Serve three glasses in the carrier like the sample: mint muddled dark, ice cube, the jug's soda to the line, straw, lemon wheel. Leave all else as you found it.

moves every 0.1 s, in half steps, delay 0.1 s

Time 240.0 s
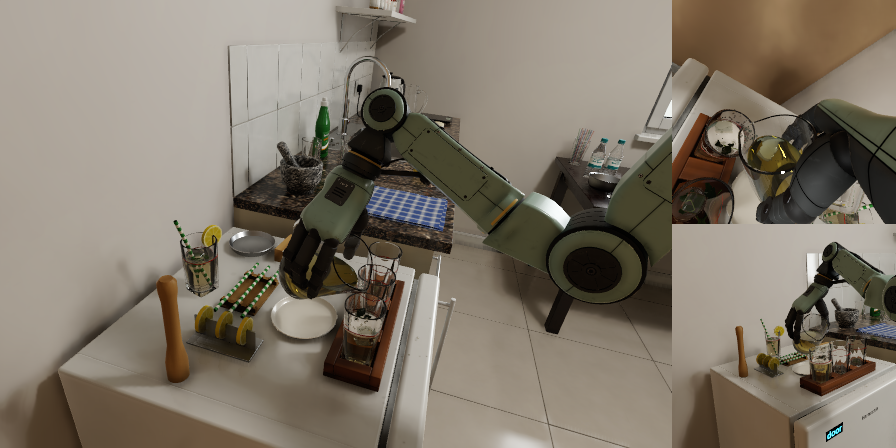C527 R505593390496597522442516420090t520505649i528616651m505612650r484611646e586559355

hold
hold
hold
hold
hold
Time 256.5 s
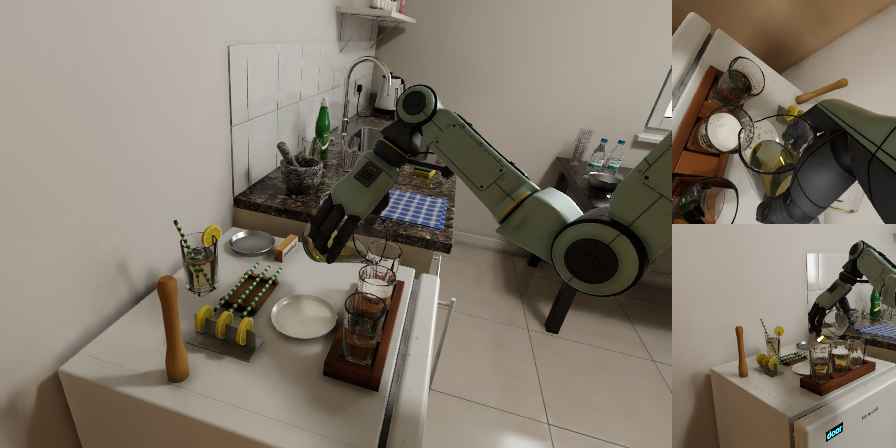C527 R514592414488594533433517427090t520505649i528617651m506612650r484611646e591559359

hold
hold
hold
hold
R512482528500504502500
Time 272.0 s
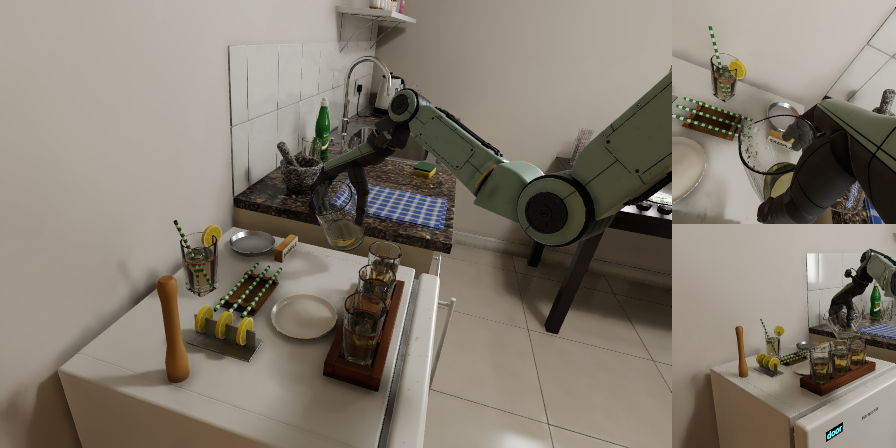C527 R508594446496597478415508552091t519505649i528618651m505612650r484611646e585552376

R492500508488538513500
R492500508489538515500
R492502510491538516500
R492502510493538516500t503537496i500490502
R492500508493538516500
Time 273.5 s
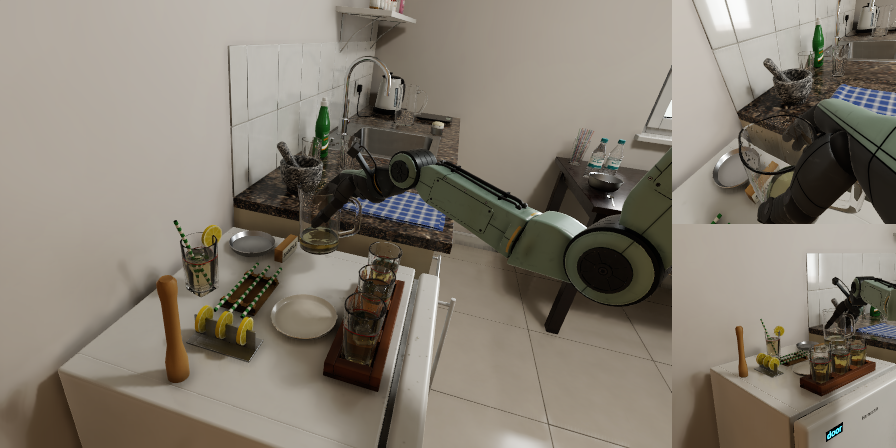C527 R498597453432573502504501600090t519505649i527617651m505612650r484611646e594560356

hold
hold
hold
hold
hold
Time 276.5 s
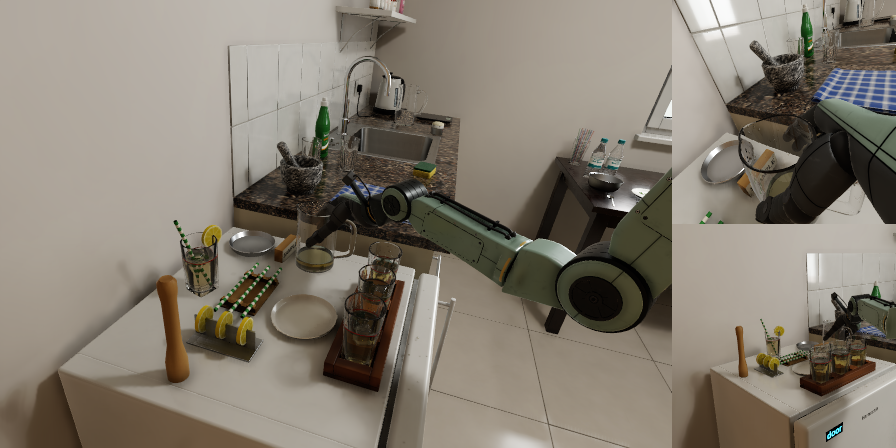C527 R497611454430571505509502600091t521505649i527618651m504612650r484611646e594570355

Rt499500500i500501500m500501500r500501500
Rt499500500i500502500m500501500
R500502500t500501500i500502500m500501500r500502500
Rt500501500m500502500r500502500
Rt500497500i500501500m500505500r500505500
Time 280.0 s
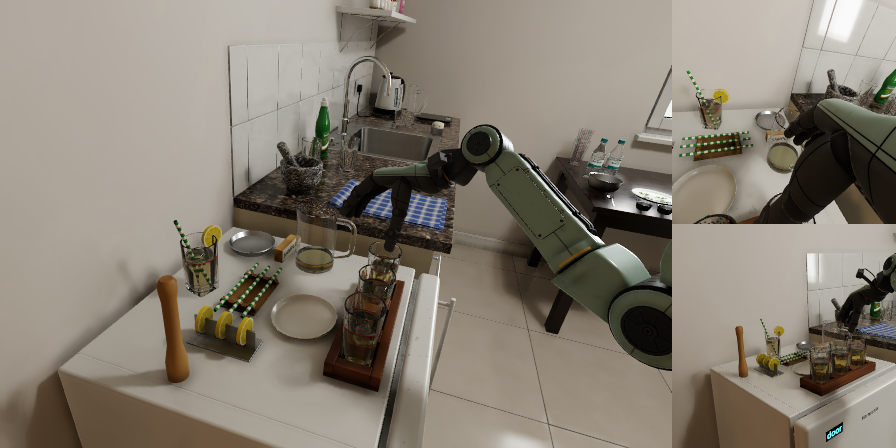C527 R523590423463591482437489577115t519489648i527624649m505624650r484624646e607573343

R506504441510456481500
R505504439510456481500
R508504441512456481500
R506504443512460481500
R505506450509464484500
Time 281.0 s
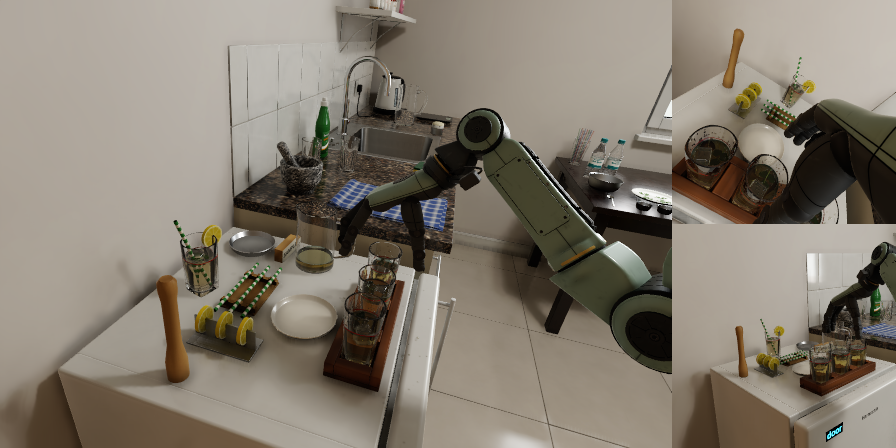C527 R528592401496599487404500528115t519489648i527624649m505624650r484624646e606573342

R498510498t500507501i500494501m500498500r500497500
R497528497t500511501i500490501m500494500r500494500
R499540494t500513501i500488501m500491500r500491500
R498542492t500512500i500489500m500489500r500490500
R499540494t500505500i500492500m500489500r500489500
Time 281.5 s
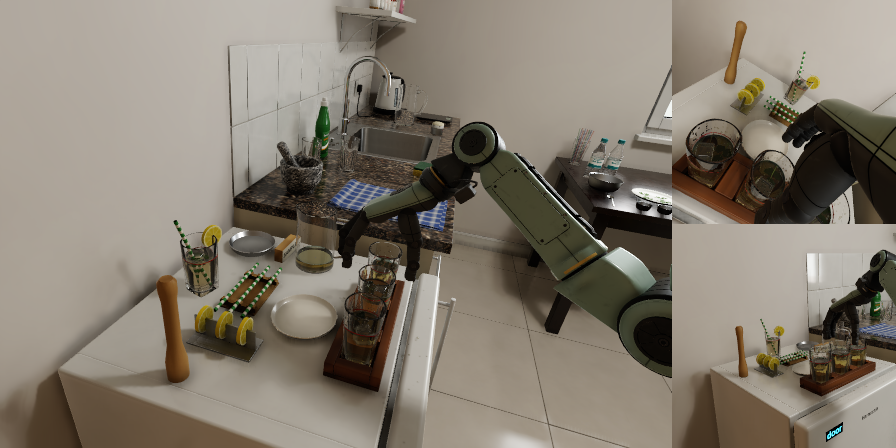C527 R527599400497599486404501529095t519501649i527613650m505617650r484616646e607573340

R499538494t500504500i500497500m500496500r500496500
R499534496i500498500m500496500r500496500
R499530496t500503500i501500500m500500499r500497500
R499526496t500509500i500496500m500498499
R499526496t500501500i500499500m500498500r500499500
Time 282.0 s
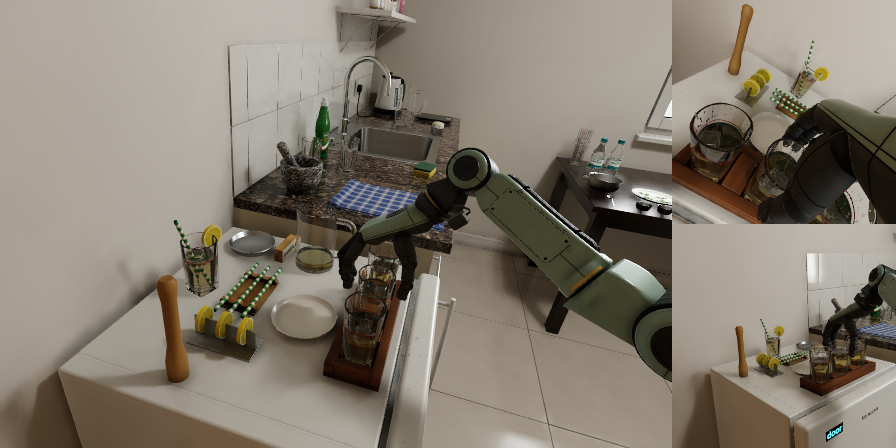C527 R527608399496599486404500529082t519507649i527607650m505608650r484607646e610573337

R499520496t500504500i500498500
R500508498t500496500i500501500
R500502500m500499500
hold
hold
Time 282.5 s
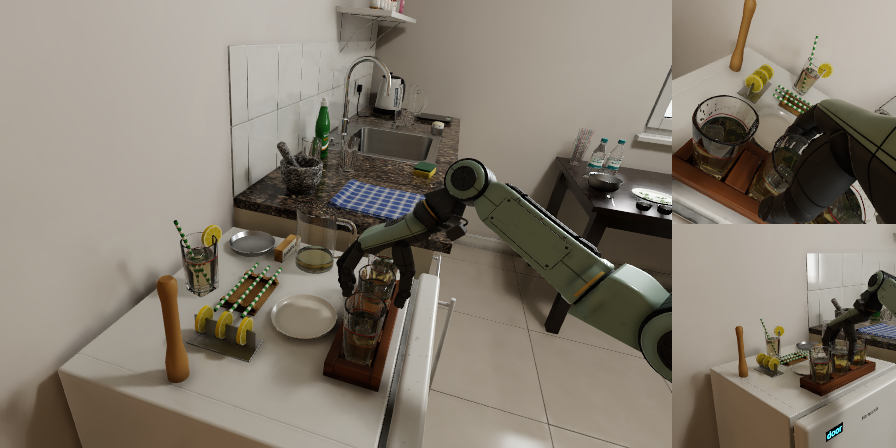C527 R527612398496599486404500529079t519508649i527605650m506606650r484607646e611573336

hold
hold
R498500502
hold
hold
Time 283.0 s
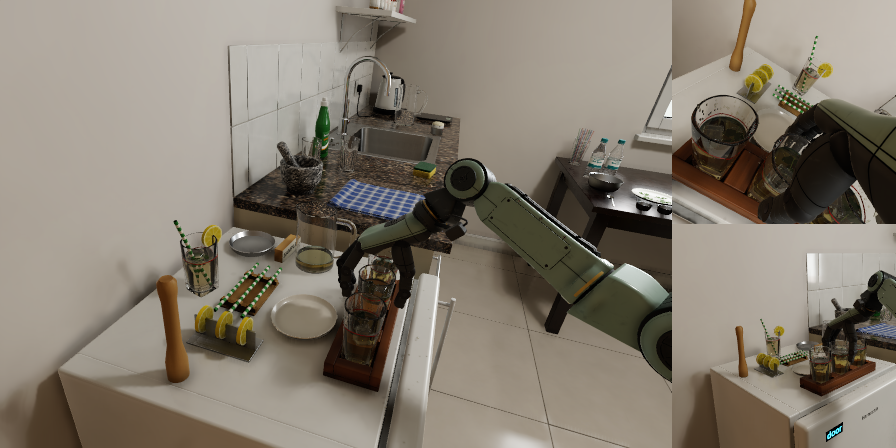C527 R526612399496599487404500529079t519507649i527606650m506606650r484607646e611573336

hold
Rt500503500i500498500m500497500r500497500
Rt500506500i500494500m500493500r500493500
Rt500509500i500491500m500490500r500490500
Rt500511500i500489500m500489500r500489500
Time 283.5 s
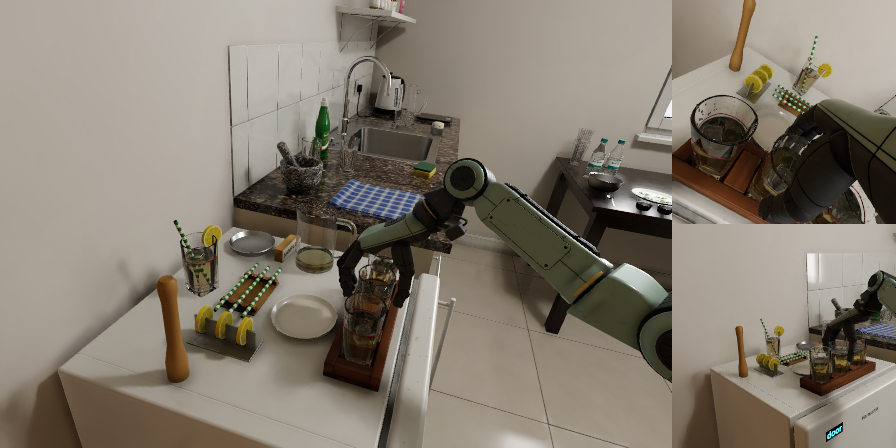C527 R526612399496599487404500529072t519511649i527602650m506602650r484602646e611573336

Rt500510500i500489500m500489500r500489500
Rt500498500i500495500m500495500r500495500
Rt500498500i500499500m500499500r500495500
Rt501511499i500494499m500497499r500496500
Rt502525496i500486497m500493498
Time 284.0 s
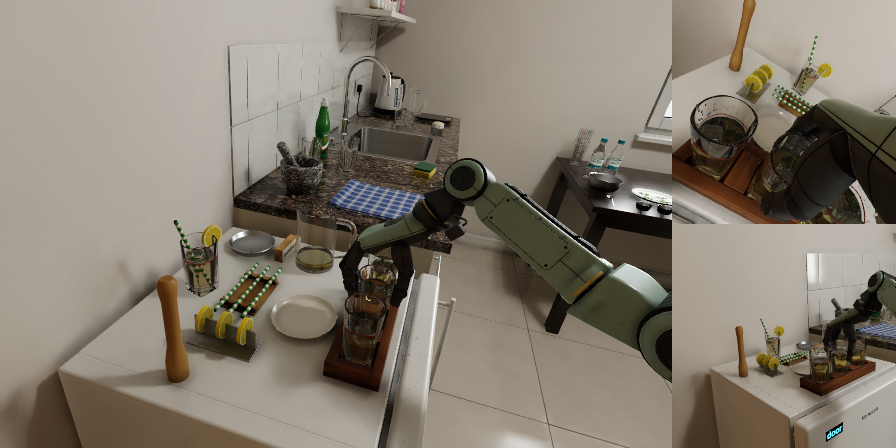C527 R526612399496599487404500529059t519514649i527593650m506593650r484590646e611573336

Rt502534493i500481496m500490497
Rt502535492i500479496m500488497r500497500
hold
Ri499479496r500497500
Rt502533493m500487498
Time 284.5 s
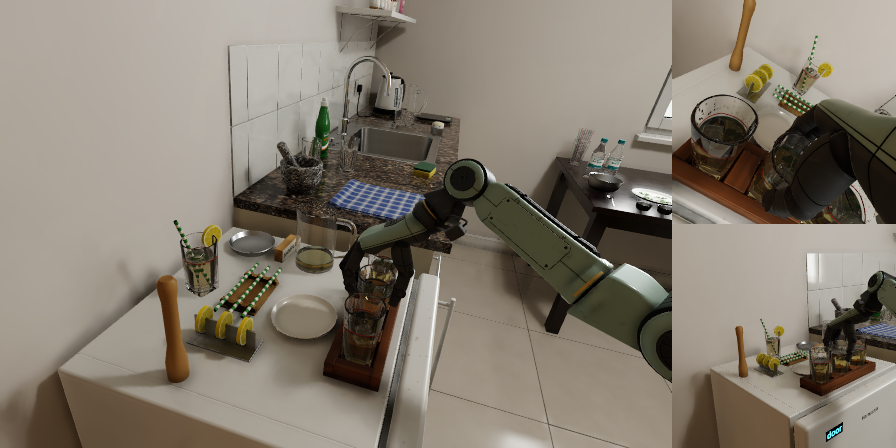C527 R526612399496599487404500529054t520519649i528591650m505593650r484586646e611573336

Rt502531493i499480496r500495499
Rt502529494i499481497m500488498
Rt502527495i500482497
Rt501525495i500483497m500489497
R500492500t501524496i500484497m501490498
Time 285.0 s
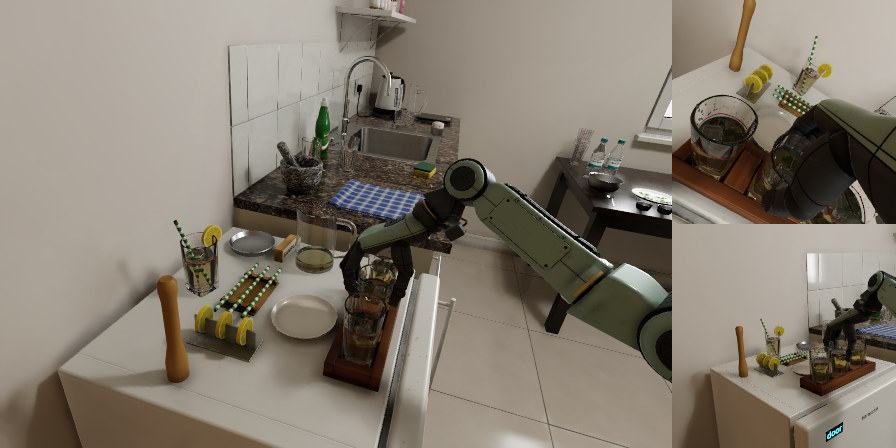C527 R526612399496599487404500529054t520518649i527591650m505592650r483583645e611573336

R500478500t501522496i499485497
R500460500498500500500i499486498
R502448500496500501500t501522497m500491498
R501446504490500502500i500486498
R502454508483500506500
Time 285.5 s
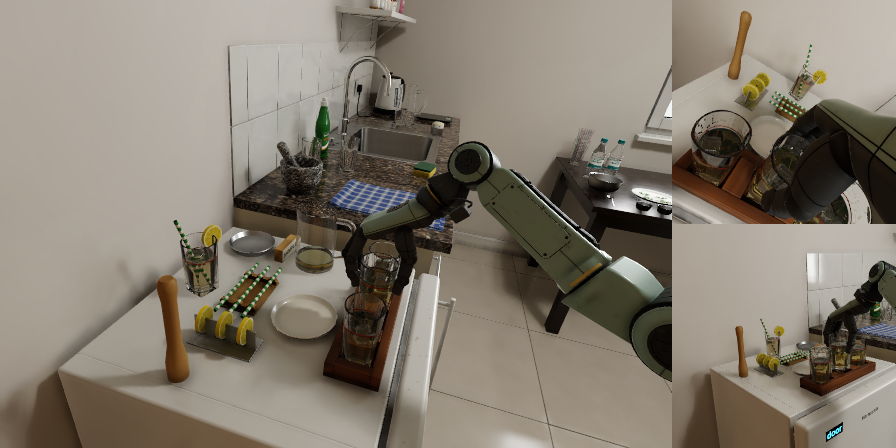C527 R527603398496599484404500529055t520517649i527591650m505591650r483583645e610573338

R503466512477500507500
R503474514475500508500
R505480513475500508500t501522497
R505486513477500507500
R505492513477500505500
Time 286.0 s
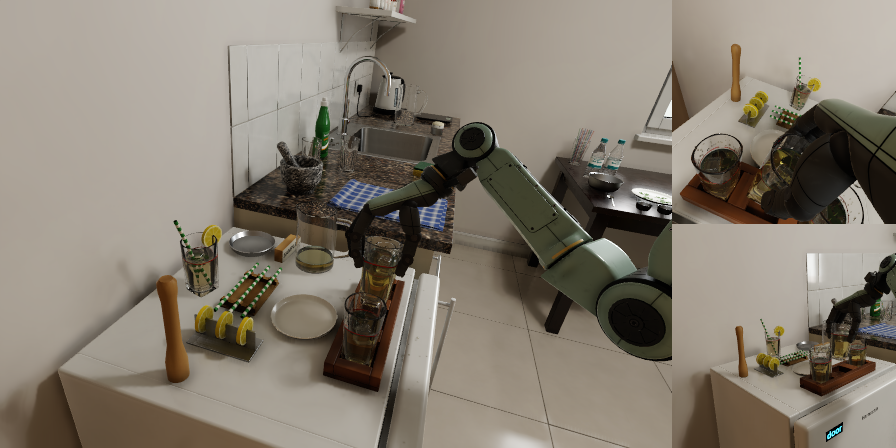C527 R527596401489592463404500529055t520516649i528590650m505591650r483582645e605572346

R503496516477500505500
R503500516479500507500
R505500515479500507500
R505500513479500507500
R505500513479500507500
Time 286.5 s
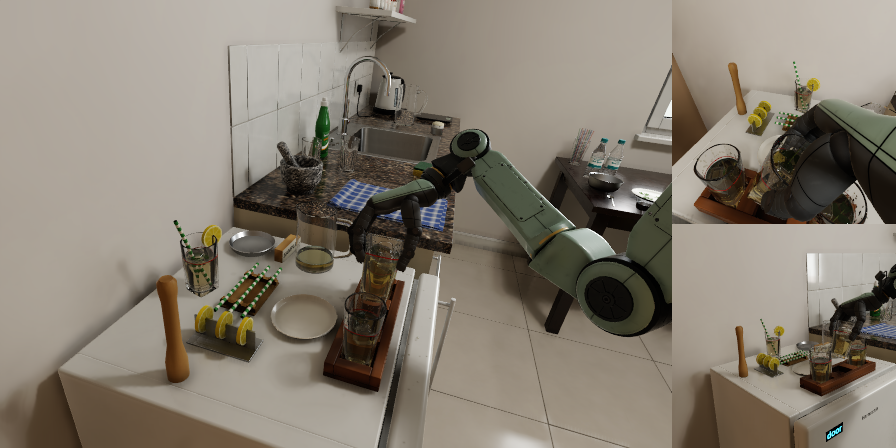C527 R528595404484582445404500528055t520516649i528590650m505591650r483582645e602571354

R503500514479502507500
R503500516479502505500
R503500512482500504500
hold
hold
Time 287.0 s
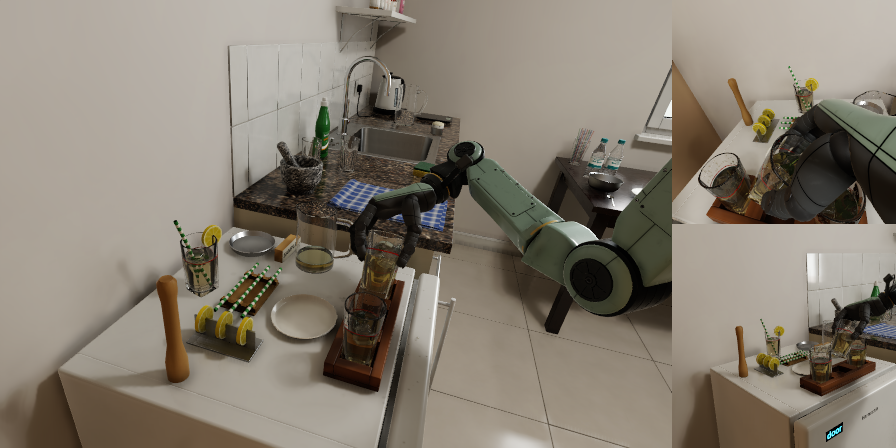C527 R528595407480569431404500529055t519516649i527590650m505591650r483582645e601570361

hold
hold
hold
R502500500
hold
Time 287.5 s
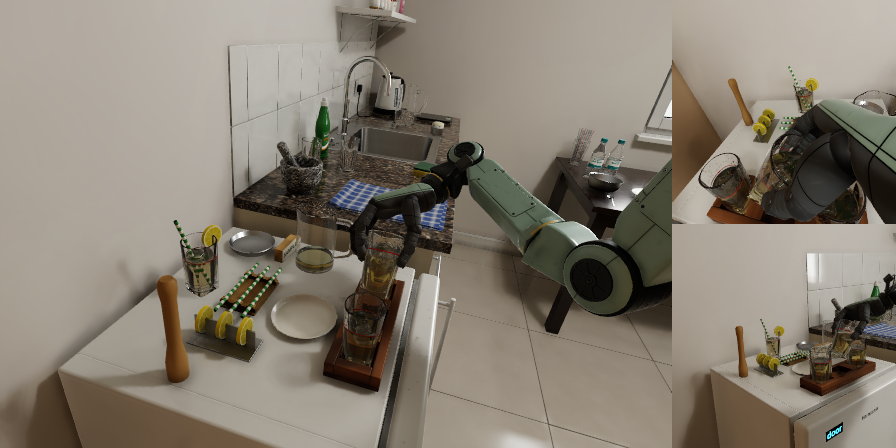C527 R528595407480570431404500529055t519516649i527590650m505591650r483582645e601570361

hold
hold
hold
hold
hold
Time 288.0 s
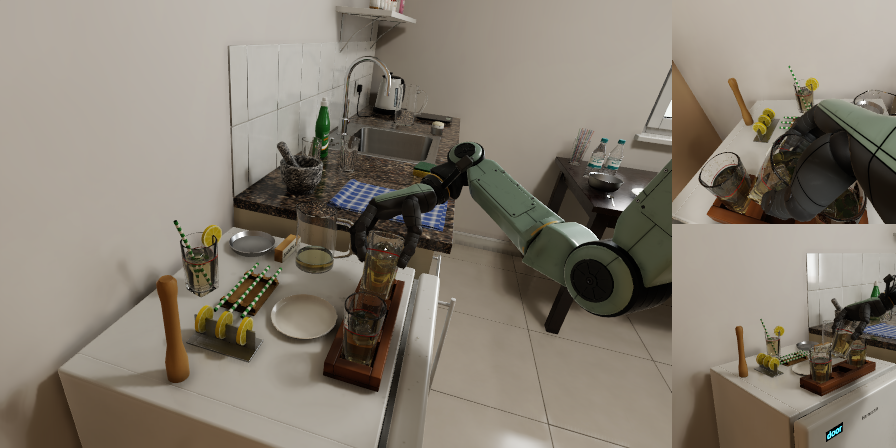C527 R529595407480570431404500529055t519516649i527590650m505591650r483582645e601570361

hold
hold
hold
hold
hold
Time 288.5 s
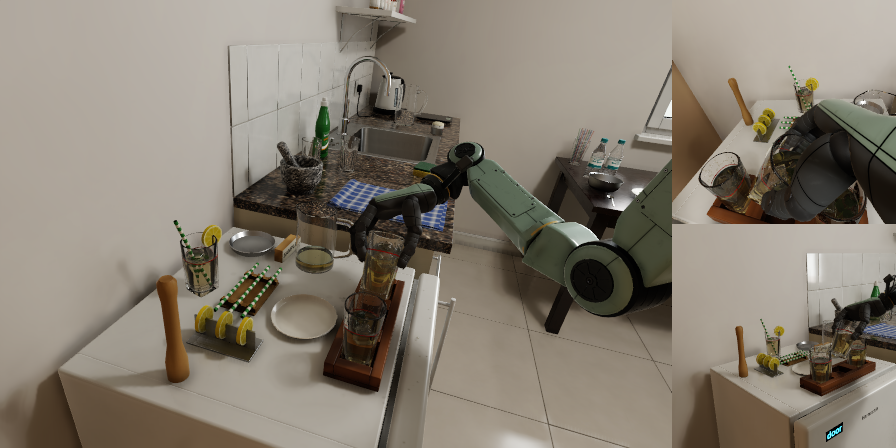C527 R529595407480570431404500529055t519516649i527590650m505591650r483582645e601570361

hold
hold
hold
hold
hold
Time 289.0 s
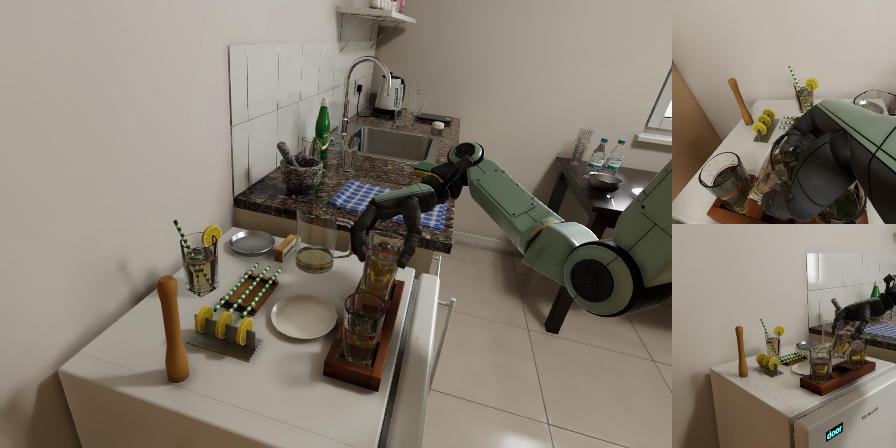C527 R529595407480570431404500529055t519516649i527590650m505591650r483582645e601570361

hold
hold
hold
hold
Rt503522497i499487498
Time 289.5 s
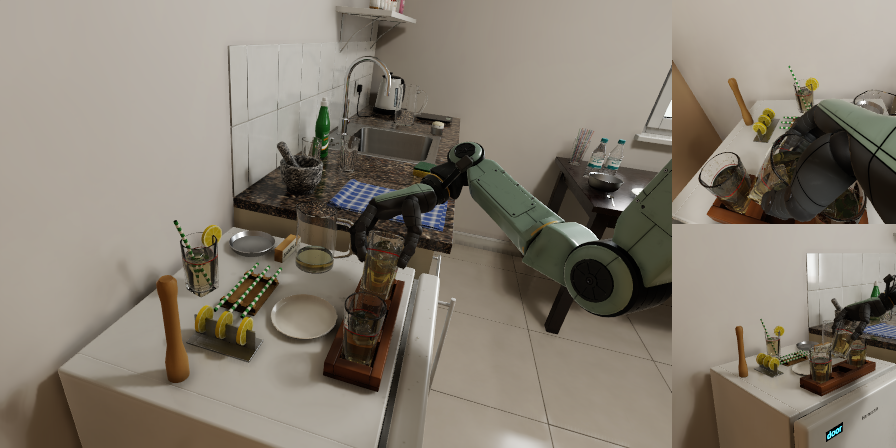C527 R529595407480570431404500529055t519516649i527590650m505591650r483582645e601570361

hold
hold
hold
hold
hold
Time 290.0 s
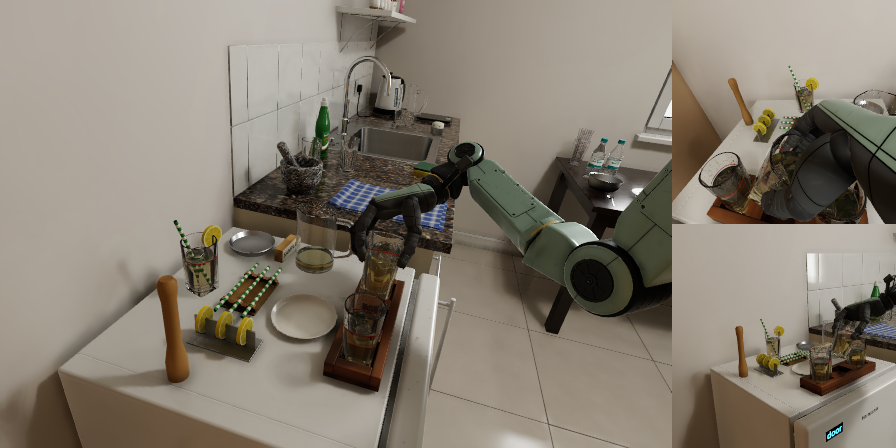C527 R529595407480570431404500529055t520516649i527590650m505591650r483582645e601570361

hold
hold
R500498500498500500500
R499498504493498504500
R499500506489498505500
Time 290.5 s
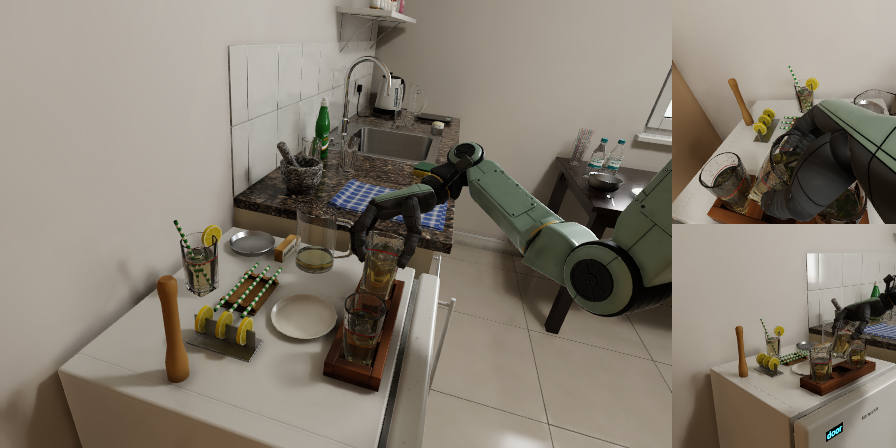C527 R528595406479569430404500529055t520516649i527590650m505591650r483582645e601570361

R499500506489498505500
R501500504489500505500
R502500502492500502500
R502500500494500501500t501521497m500492498
R500498500496500501500
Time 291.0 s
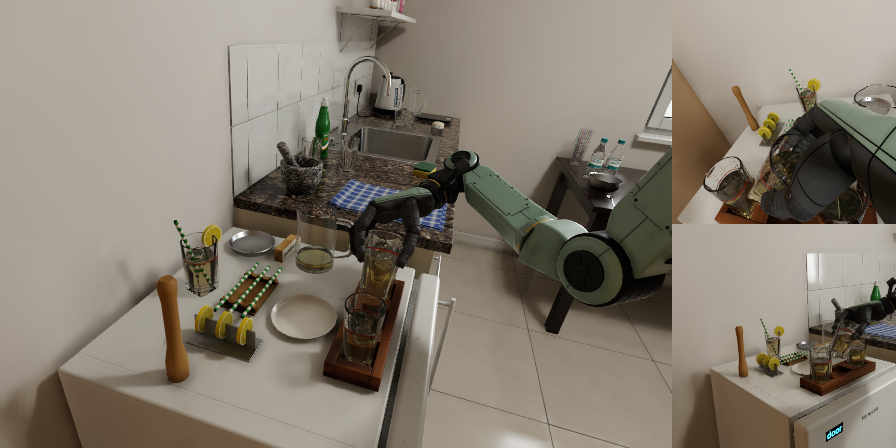C527 R528596407478561424404500527055t520516649i527590650m505591650r483582645e600569365

R500498500496500501500
hold
hold
hold
hold
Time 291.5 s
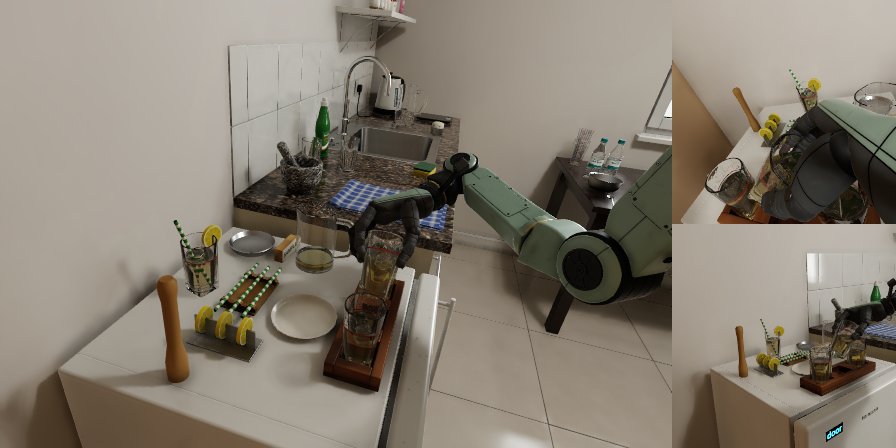C527 R528596407478559423404500527055t520516649i527590650m505591650r483582645e600568365

hold
hold
hold
hold
hold
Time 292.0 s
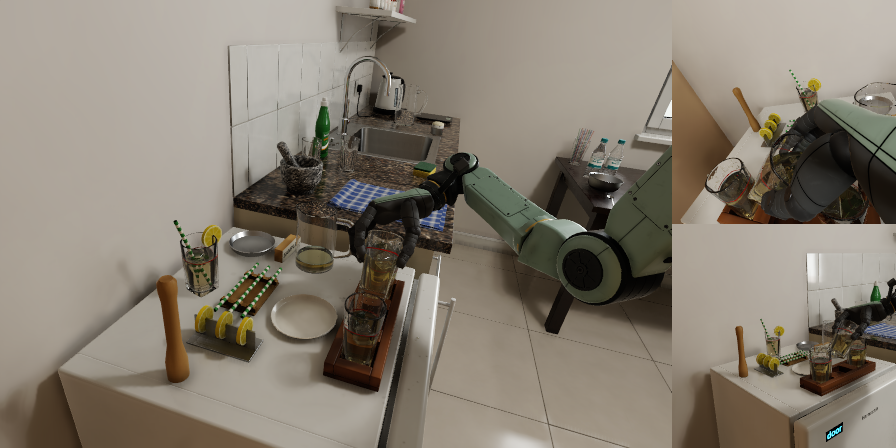C527 R528596407478559423404500527055t520516649i527590650m505591650r483582645e600568365

hold
hold
hold
hold
hold
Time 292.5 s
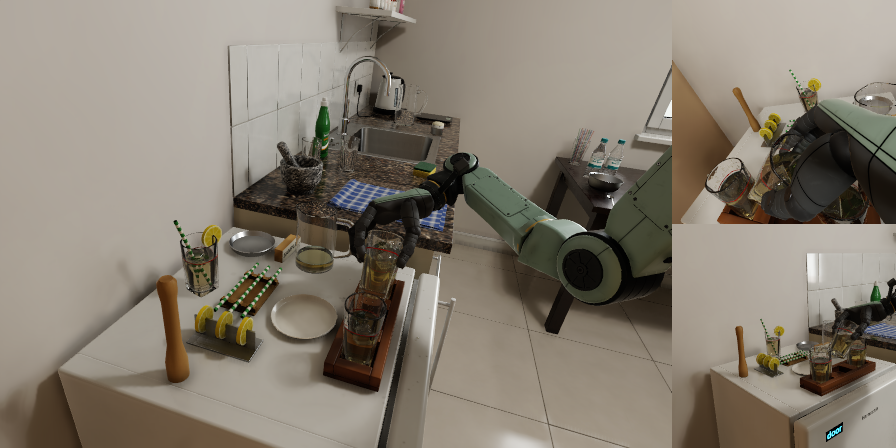C527 R528596407478559423404500527055t520516649i527590650m505591650r483582645e600568365

hold
hold
hold
hold
hold
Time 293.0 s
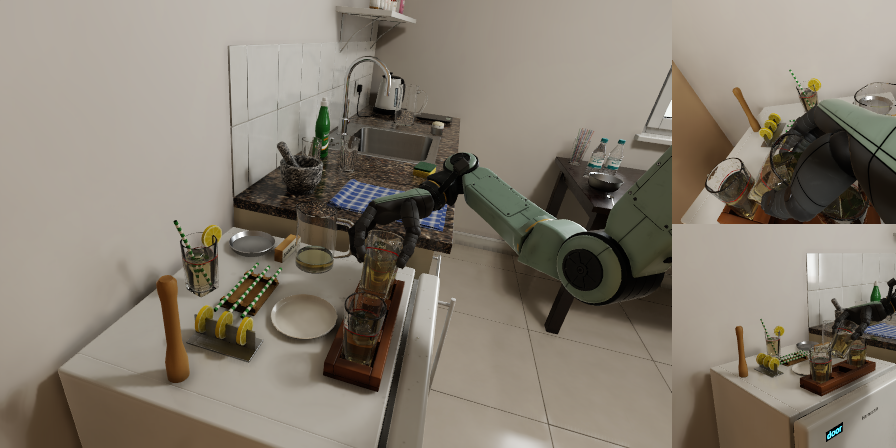C527 R528596407478559423404500527055t520516649i527590650m505591650r483582645e600568365

hold
hold
hold
hold
hold
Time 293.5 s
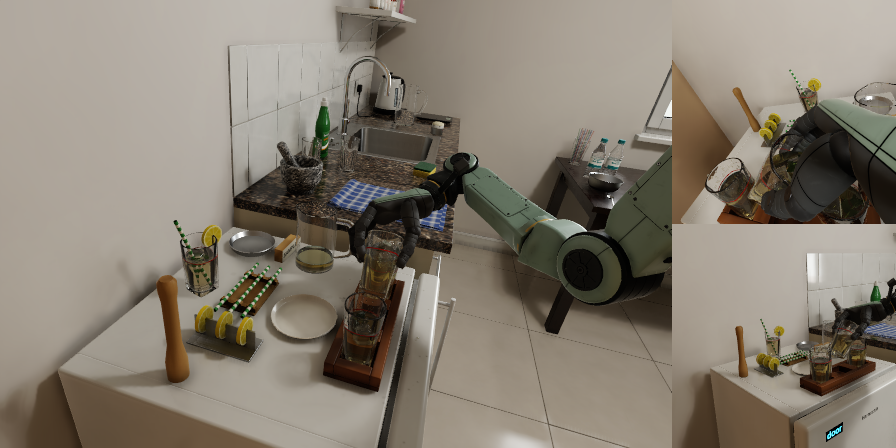C527 R528596407478559423404500527055t520516649i527590650m505591650r483582645e600568365

hold
hold
hold
hold
R500498500498500500500
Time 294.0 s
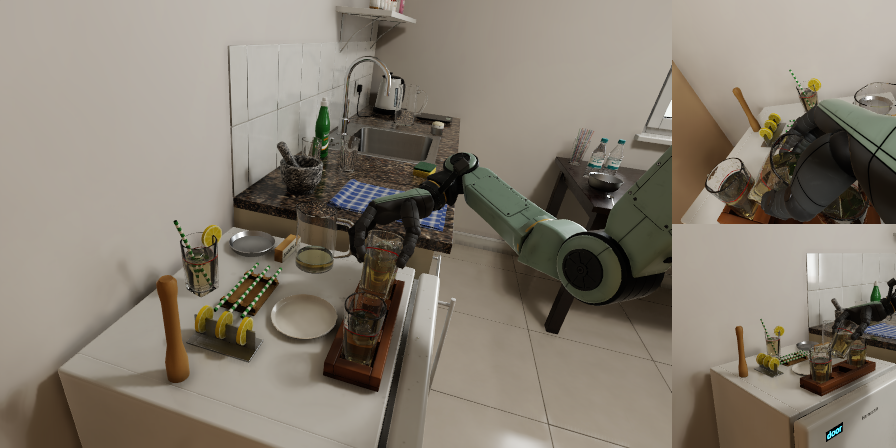C527 R528596407478559423404500527055t520516649i527590650m505591650r483582645e600568365

R500498500496500501500
R502498502494500501500
R502500502495500503500
hold
hold
